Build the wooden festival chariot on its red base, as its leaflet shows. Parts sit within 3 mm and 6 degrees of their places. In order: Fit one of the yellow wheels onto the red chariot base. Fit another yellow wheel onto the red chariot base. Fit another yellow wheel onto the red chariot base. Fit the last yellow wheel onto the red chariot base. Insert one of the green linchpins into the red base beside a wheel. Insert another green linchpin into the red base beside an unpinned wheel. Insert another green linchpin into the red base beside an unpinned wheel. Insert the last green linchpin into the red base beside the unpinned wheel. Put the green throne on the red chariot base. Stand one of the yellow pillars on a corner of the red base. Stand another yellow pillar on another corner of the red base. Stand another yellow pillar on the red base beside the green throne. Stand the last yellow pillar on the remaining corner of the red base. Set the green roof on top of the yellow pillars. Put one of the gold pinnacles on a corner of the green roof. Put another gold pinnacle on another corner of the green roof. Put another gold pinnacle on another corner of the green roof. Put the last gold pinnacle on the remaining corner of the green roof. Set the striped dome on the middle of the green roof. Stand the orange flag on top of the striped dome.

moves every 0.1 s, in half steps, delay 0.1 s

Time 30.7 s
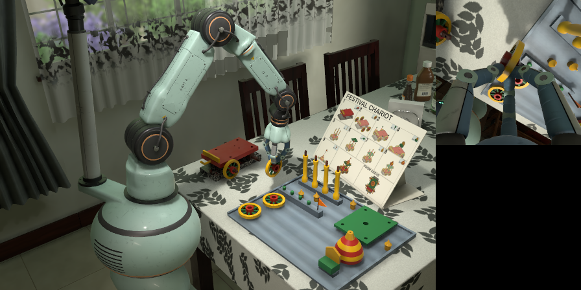C528 R539707603491599510565514426007t500485647i507506646m493506646e493580574

R484516584499502497500
R481526596
R482532599501502498500
R486536585501502498500
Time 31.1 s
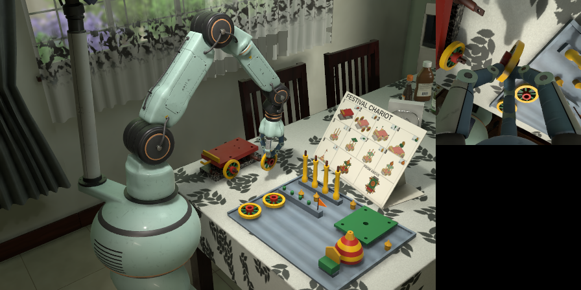C528 R536711622492599509565512425007t500485647i507506646m493506646e493586585

R487536566501502498500
R491534537
R497528512
R502516501
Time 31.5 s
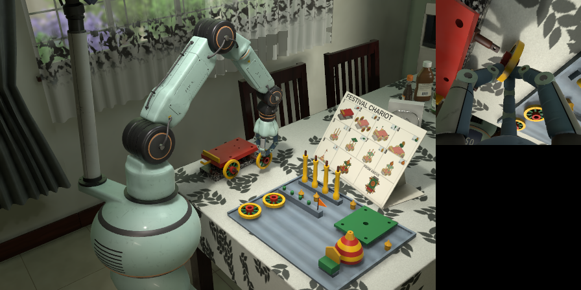C528 R534719634493599509564512424007t500485647i507506646m493506646e494593591

hold
R500500500
hold
R497500501
R495502507500502500500
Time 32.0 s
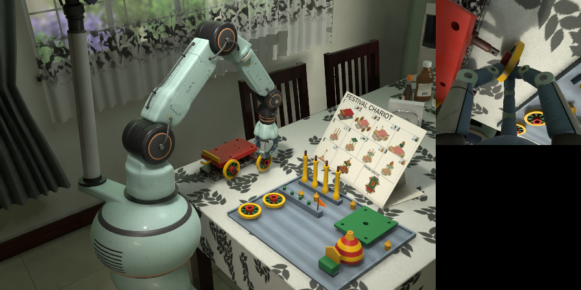C528 R534720634493599510564512424007t500485647i507506646m493506646e494593591

R491504511
R488504512500502500500
R488502514
R488500514
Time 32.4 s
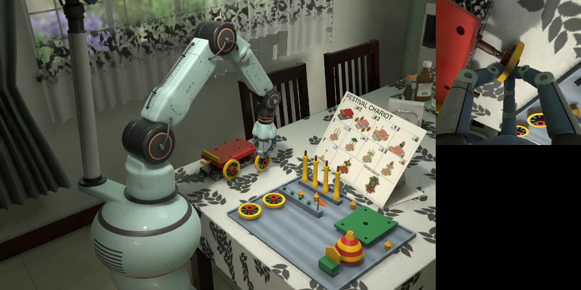C528 R532721636493599510563512423007t500485647i507506646m493506646e493593593

R488500514
R489500515i497493497
R489500515
R491500511
